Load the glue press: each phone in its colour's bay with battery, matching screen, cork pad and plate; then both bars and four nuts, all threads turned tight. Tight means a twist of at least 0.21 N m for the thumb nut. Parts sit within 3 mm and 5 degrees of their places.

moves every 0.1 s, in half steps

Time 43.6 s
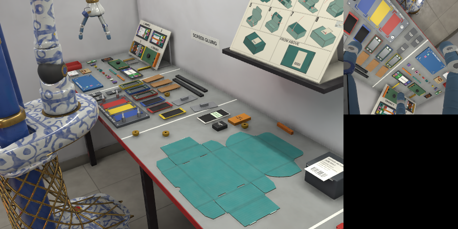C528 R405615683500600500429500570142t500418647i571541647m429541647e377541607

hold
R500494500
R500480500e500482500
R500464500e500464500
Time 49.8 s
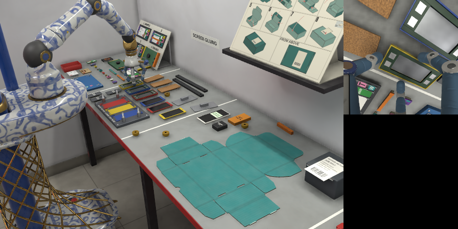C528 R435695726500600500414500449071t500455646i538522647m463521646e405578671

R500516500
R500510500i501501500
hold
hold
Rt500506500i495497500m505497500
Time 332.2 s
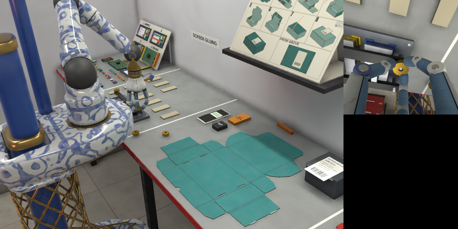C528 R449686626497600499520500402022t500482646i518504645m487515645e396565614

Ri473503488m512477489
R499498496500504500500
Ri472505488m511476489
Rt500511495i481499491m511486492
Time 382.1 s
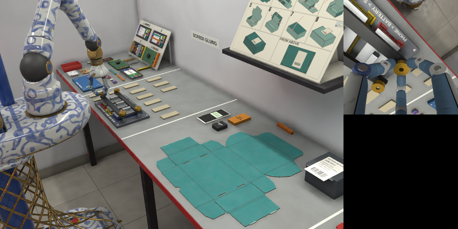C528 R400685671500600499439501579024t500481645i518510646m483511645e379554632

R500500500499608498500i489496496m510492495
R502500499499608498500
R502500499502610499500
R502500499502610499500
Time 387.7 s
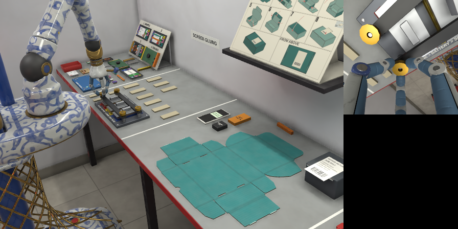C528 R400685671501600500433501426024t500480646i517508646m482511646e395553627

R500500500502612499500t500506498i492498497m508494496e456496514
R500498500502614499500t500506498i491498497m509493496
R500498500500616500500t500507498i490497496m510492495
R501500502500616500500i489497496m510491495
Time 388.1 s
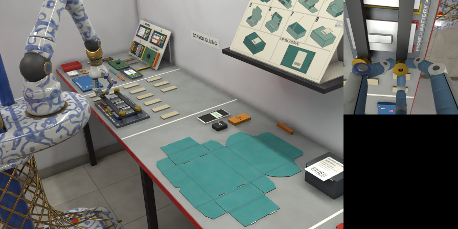C528 R400685670501600500400501503023t500481646i517508646m482511646e387553630

R501498502499616498500
R501498502501614497500e454504514
R503500501502614499500i488497495
R502500499502616499500
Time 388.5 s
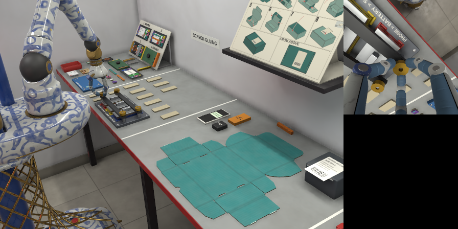C528 R400685671501600499439502579023t500481646i517509646m483511646e378554633

R503500501502616499500e458510513
R503500501500616500500
R504500499500616500500
R504500499501614497500
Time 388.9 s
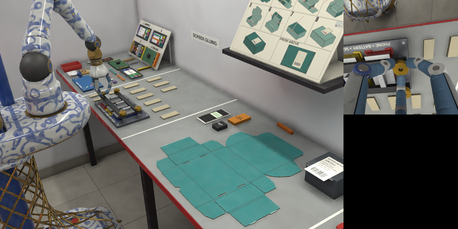C528 R400685671500600498512502599023t500481646i517508646m483511646e370556635

R504500499501614497500t500507497i488498495m509490495
R503500497500616500500e460518512
R503500497500616500500
R503500497499616498500
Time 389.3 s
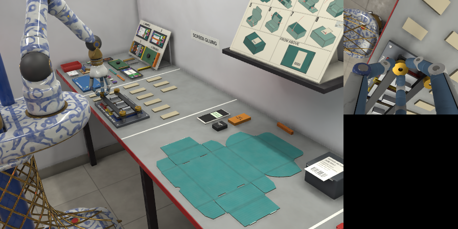C528 R400685671500600498584501554023t500480646i517508646m482510646e361560638

R502500495502614499500i488499496
R502500495502614499500e463522509
R502500495500616500500
R501500496499616498500
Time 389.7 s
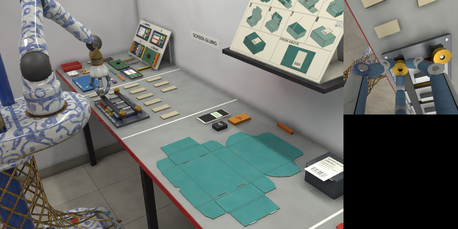C528 R400685671499600500591501459023t500480646i516509646m482510646e354564640

R500500494500616500500
R500500494500616500500t500506498i492499497m508494496e466526506
R499500496500616500500t500502499i497500499m503498499
R499500496500608500500t500499500i501500500m500501500
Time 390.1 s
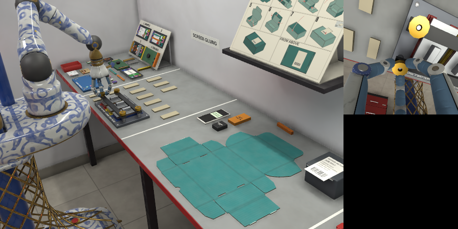C528 R401685671500600501526501403024t500480646i516509646m481510647e347569641

R499500496500566500500i501501500m499500500
R499500496498524501500t500498500i501501500m498500500
Rt500498500i501502500m497500500
Rt500496500i503503500m496502500
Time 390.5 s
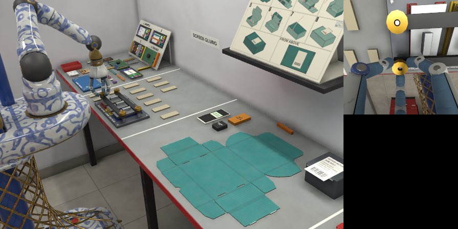C528 R400685671500600500496500400028t500477647i519510647m480511647e345571641

hold
R500500500i503502500
R500500500499468498500i502502500e500498500
R500500500499422498500m500501500
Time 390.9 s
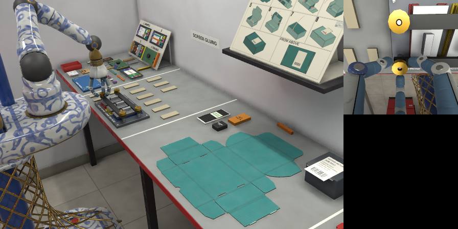C528 R400685671500600500500500400035t500474647i522512647m477512647e345571641

R500500500500394500500i501501500
R500500500498386501500e528478494
R500498500497382499500
R500498500500384500500
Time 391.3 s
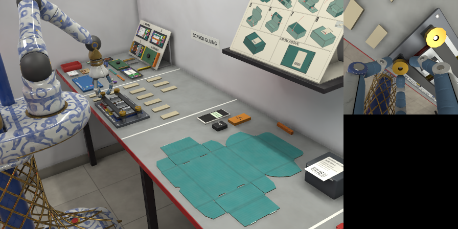C528 R400685671501600499579499438036t500474647i523513647m477513647e351566640

R502498499498384501500e531478493
R502500499497384499500
R498500501498384501500
R500500500498384501500
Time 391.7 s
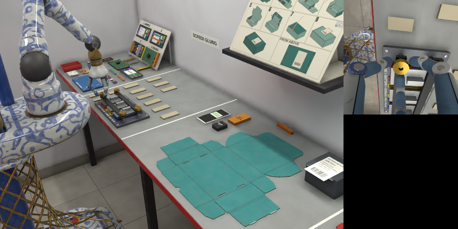C528 R400685671501600499598499522036t500474647i523513647m477513647e359561638

R502498499500384500500e535482490
R500498500500384500500
R500500500497384499500
R500500500497386499500
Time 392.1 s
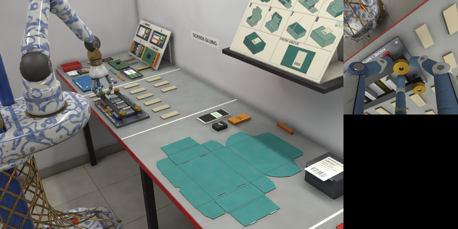C528 R400685671502600500545499589036t500474647i523513647m477513647e367557636

R500500500498386501500
R500498500498384501500
R500498500497384499500
R499500498497386499500e535492490
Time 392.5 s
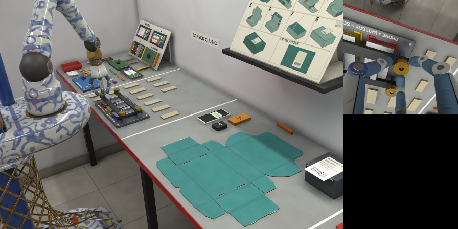C528 R400685671502600500459501591036t500474647i523513647m477513647e376554633

R502500499498386501500
R500500500498386501500
R500500500500384500500e536498487
R499500498500384500500
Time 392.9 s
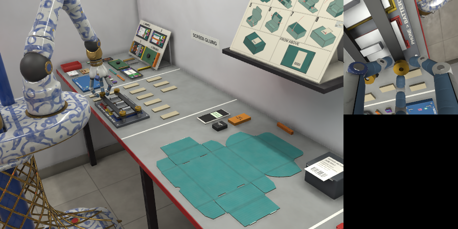C528 R400685671501600501404501526036t500474647i523513647m477513647e385553630

R499498498497386499500
R502498499497386499500t500501500i499499500m501500500
R500500500498386501500t500505500i495497500m505497500
R500500500498386501500e536504489
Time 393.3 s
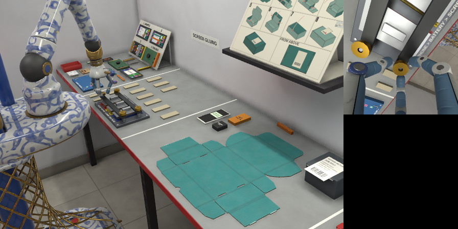C528 R400685671501600501418501442034t500475647i522512647m478513647e394553627

R500500500500416500500t500505500i495497500m505497500
R500500500500464500500t500501499i498499499m502499499
R500500500500492500500t500504498i495497497m506497497
Rt500506497i493496496m509496496
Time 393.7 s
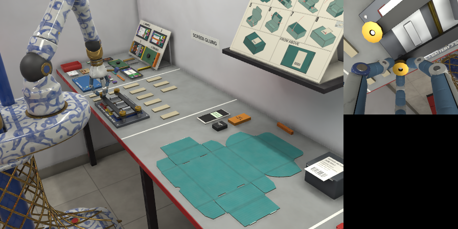C528 R400685671500600501446501416026t500479646i517510646m481510647e397554626

hold
R499500498500532500500
R499500498500578500500
R499498498502606499500
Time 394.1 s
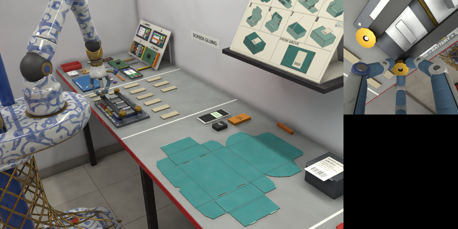C528 R400685671501600501425501434024t500480646i517508645m482511646e394553627

R500498500502616499500t500506498i491498497m508494496
R500498500502618499500t500507497i490498496m509493495
R500498500499616498500i489498496m509492495e450500516
R500498500499616498500
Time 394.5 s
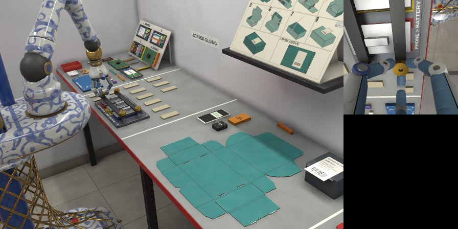C528 R400685671502600501400502506023t500480645i517508645m482511646e385553630

R500498500502614499500
R502498499502616499500
R502498499502616499500m510491495e454508514
R503498501501616497500
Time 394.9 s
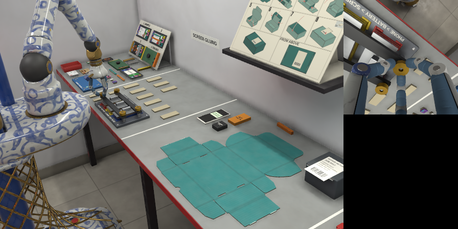C528 R400685671502600499451502587023t500481645i517509646m482511646e376554633

R503498501499614498500
R502500499500614500500
R504500499502614499500
R504498499501616497500i488499496m509491495e460516512
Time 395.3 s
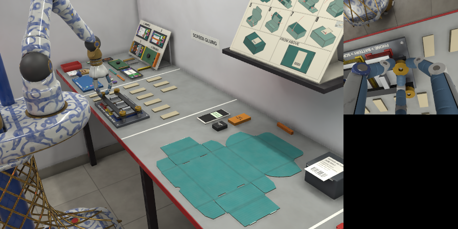C528 R400685671501600498524502597023t500480645i517508646m483511646e368557636

R503498497501616497500
R503500497502616499500
R503500497500616500500e464520511
R503498497500616500500
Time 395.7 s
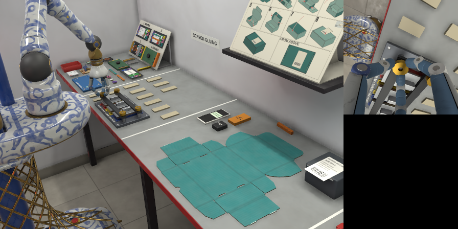C528 R400685671500600498595501532023t500480646i517509646m483510646e360561639

R501500496499616498500
R502500495499616498500e463522509
R501500496502614499500
R500500494502614499500e466522506
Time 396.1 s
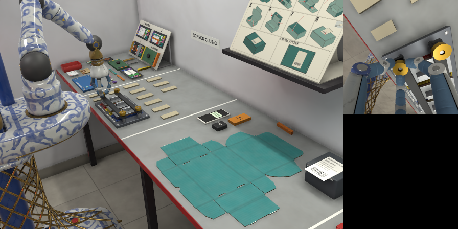C528 R400686671499600499590500457023t500480646i516509646m482510647e353565640

R500500494500616500500t500507498i490498496m509492495
R499500496500616500500t500503499i495500498m504496498
R499500496500616500500t500500499i500501500m500501500e470524505
R499500496500584500500t500499500i501501500m499501500
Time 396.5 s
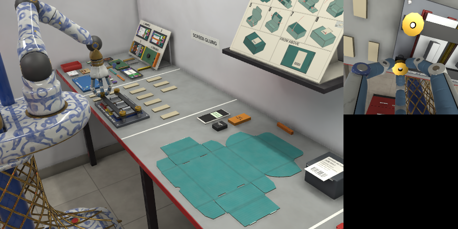C528 R401685671499600501513501401025t500479646i517509646m482510647e346571642

R499500496499538498500t500498500i501501500m498501500
Rt500498500i501501500
R499500498t500497500i502502500m497501500
hold
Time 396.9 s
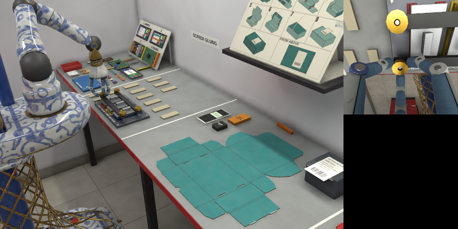C528 R400685671500600501496501400030t500476646i519510646m480511647e344572642

hold
R500500500498468501500i502502500m498501500
R500500500498422501500t500499500i502502500
R500498500498392501500m499501500e524480496
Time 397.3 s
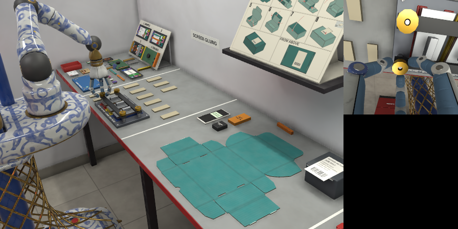C528 R400686671500600500524500403034t500475646i521512646m477512647e346570641

R500498500498384501500
R500498500500384500500t500499501i501501500e528478494
R502500499500384500500
R500500500497384499500
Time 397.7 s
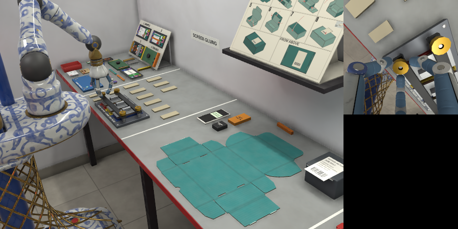C528 R400686670500600499590499457036t500474647i523513646m477513647e352565640

R500498500497384499500
R502498499498384501500e533478490
R502500499498384501500
R500500500498384501500
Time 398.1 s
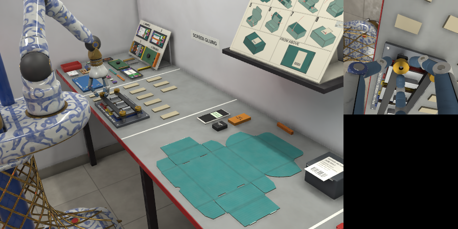C528 R400685671502600499591499542037t500473647i523513646m477513647e360560638

R500500500498384501500
R500498500500386500500e536482487
R500498500500384500500
R500500500497384499500
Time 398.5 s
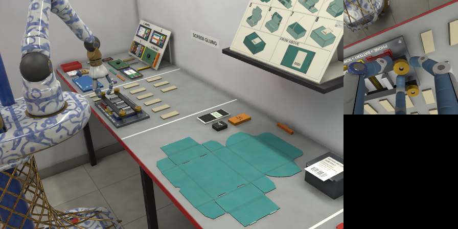C528 R400685671502600500525499597037t500473647i523513646m477513647e368556635

R500500500497384499500
R500500500498386501500
R501498497498386501500
R502498499498384501500e536494489
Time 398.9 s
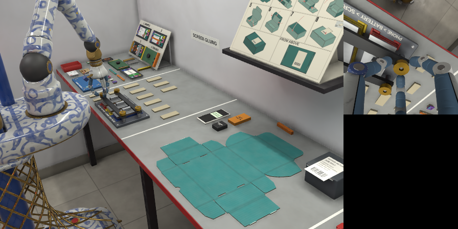C528 R400685671502600501441501581037t500473647i523513646m477513647e378554632

R500500500497384499500
R500500500499386498500
R499500498498386501500
R499500498498386501500
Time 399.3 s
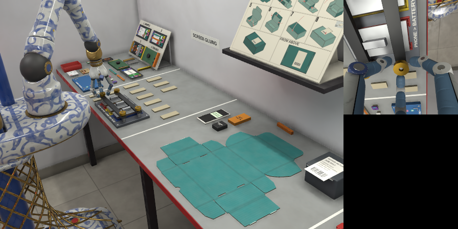C528 R400685670501600502400501505037t500473647i523513646m477513647e386553630

R500500500498384501500t500501500m501500500
R500500500498384501500t500506500i496498500m505497500e538502488
R502500499500386500500
R500500500500416500500t500506500i496498500m505497500
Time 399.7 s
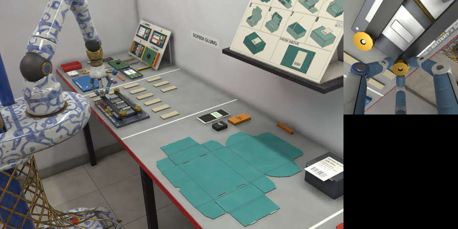C528 R400685671500600501433501426030t500478647i521512647m480511647e395554627

R500500500500464500500t500504500i496497500m504498500
Rt500501499i496497500m501500499
R499500498500500500500t500504498i497498498m506498497
Rt500508496i494496496m510495495
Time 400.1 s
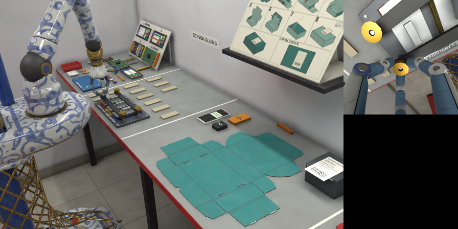C528 R400685671500600501446501416026t500479647i517510647m481510647e397554626

R499500498500532500500t500509496i493496496m511495495
R499498498500580500500t500508497i495497497m509495496
R499498498502606499500t500508497i493498497m509494496
R499498498502616499500t500509497i491498497m510492496
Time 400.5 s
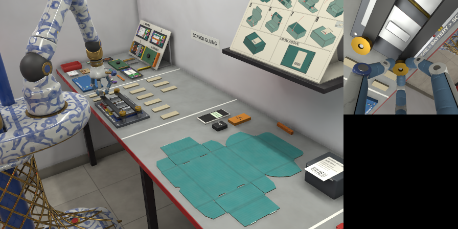C528 R400686671501600502412501452024t500480646i517508645m483511646e393553628

R500498500500616500500m510492495e449498516
R500498500500616500500t500509496
R500498500501616497500m511491494
R500498500501616497500i491498496
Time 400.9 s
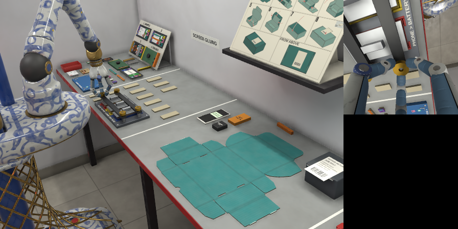C528 R400686671502600501407502537023t500481646i517509646m483511647e382553631

R500498500502616499500
R500498500502616499500
R500498500500616500500
R502498499500614500500t500508497i490498496m510489494e454514514
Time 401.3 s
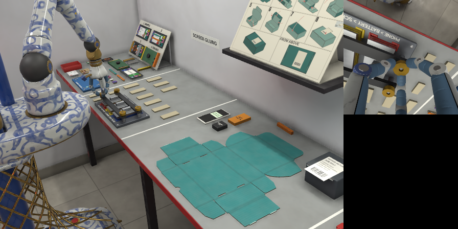C528 R400686670503600499471502596023t500481646i517509646m483511647e374555634

R502498499501614497500
R502498499501614497500
R502498499502616499500
R502498499502616499500
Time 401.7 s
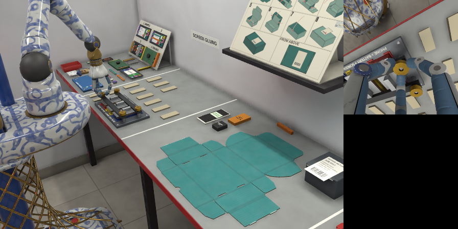C528 R400686671502600497555501584023t500481647i518510646m483510647e365558637

R504498499502616499500e460520512
R503498497500616500500
R503500497499616498500
R503500497499614498500
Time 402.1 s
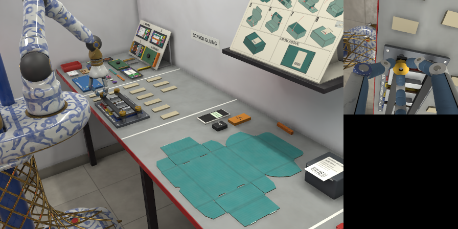C528 R400686671500600497600501510023t500480647i518509646m483510646e357563640

R501498496501614497500t500509496i489499496m509491495
R502498495502616499500e469522507
R502500495502616499500
R501500496499614498500i491498496
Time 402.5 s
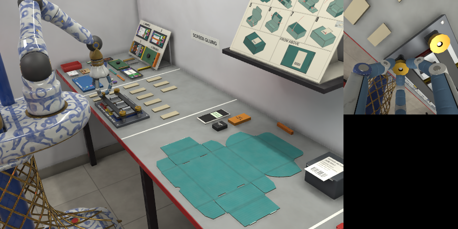C528 R400686671499600499571501430023t500480647i517510646m482510647e350568641

R500498494500616500500t500504498i496500498m505496497
R500498494500616500500t500499500i501500500m501500500e470524505
R501500496500584500500t500499500m499501500
R499500496499538498500t500499500i502501500m498501500
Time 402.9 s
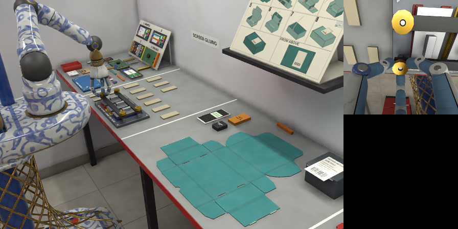C528 R400686671499600501500501400026t500478647i519509646m482511647e345572642

Rt500498500
Rt500497500i502503500m497501500
Rt500495499i504503500m496502500
Rt500497500m497502500
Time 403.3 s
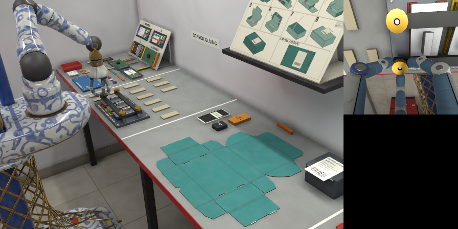C528 R400686670499600500496500400032t500475647i521512646m479512647e344572642

R500500500500494500500t500498500i502501501
R500500500500458500500
R502498499498416501500
R500498500498394501500e524482496
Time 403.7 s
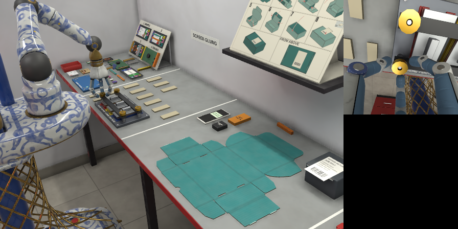C528 R400686670499600500528500404037t500473647i523513647m477513647e347570642

R501500502498390501500
R500500500498392501500
R500498500500392500500e525478493
R500498500500390500500
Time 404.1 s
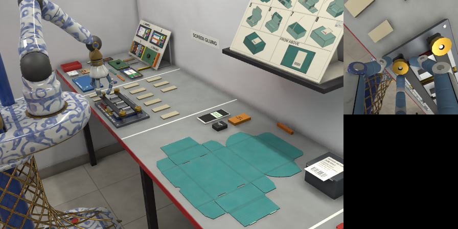C528 R400686671500600498590499456037t500473647i523513647m477513647e352566640

R499500498497392499500
R500500500498392501500
R500498500498392501500e529480492
R500498500498392501500
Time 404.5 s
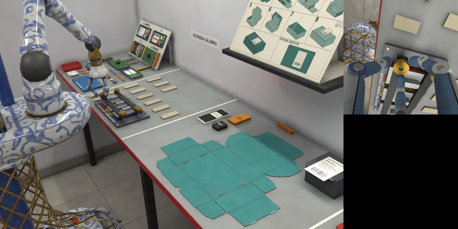C528 R400686670502600498593499537037t500473647i523513647m477513647e359561638

R500500500500392500500
R502500499500392500500
R500498500498390501500e532486488
R500498500497392499500
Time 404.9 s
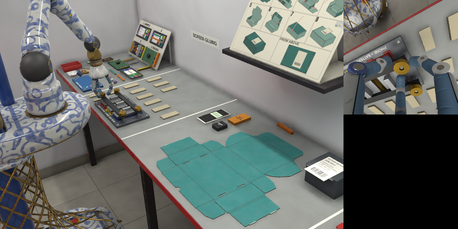C528 R400686671503600499535500594037t500473647i523513647m477513647e367557636

R500500500497392499500
R500500500498392501500
R500500500498390501500
R499500498500392500500
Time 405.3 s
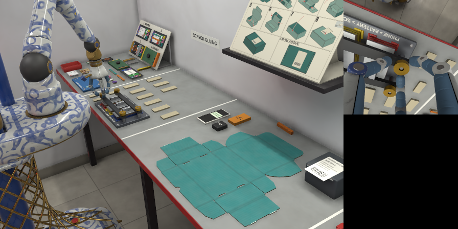C528 R400686671503600501454501589037t500473647i523513647m477513647e375554633

R499498498500392500500i500501500e538492488
R502500499498392501500
R500500500497392499500t500503500i498499500m503499500
R500500500497392499500t500506500i495497500m505497500
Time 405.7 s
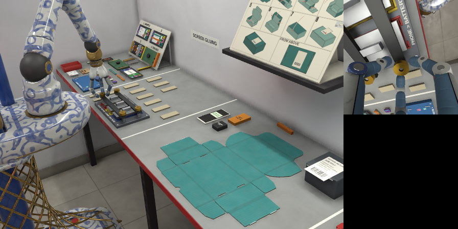C528 R400686671502600502403501525036t500473647i523513647m477513647e384553630

R500498500498398501500
R500500500500432500500t500506500i495497500m505497500
R501500497500476500500t500503500m503499500
R499500498500496500500t500506497i492495496m509495496
